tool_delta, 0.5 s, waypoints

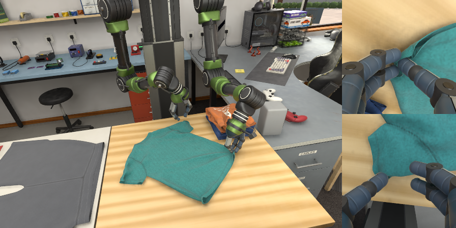R 12 556 831, 1 100 0, -92 1 -38, 26, tips 0 -22 146, 12 21 147, -12 21 147. L 223 606 627, -1 100 -1, -83 -1 -55, 0, tips 0 7 146, 12 -6 147, -12 -6 148. Base. Camera 632, -4 55 84, 100 7 0

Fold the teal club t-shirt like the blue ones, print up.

R481465550499500488501t500500500i500500500m500500500 L500500500t500485493i500510495m500512494 B500500500
